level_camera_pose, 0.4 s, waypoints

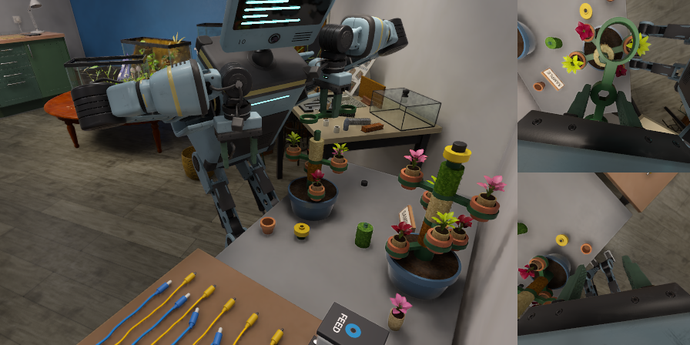R -56 385 725, 0 100 -1, -95 0 -30, 63. L 211 326 929, 1 100 1, -50 0 86, 44. Base. Camera 1373, -1 50 86, 100 2 0
R486596431500600499405500470063 L553581482501600501450500586044 B500500500

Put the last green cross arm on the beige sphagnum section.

L544584483500600500453500588036
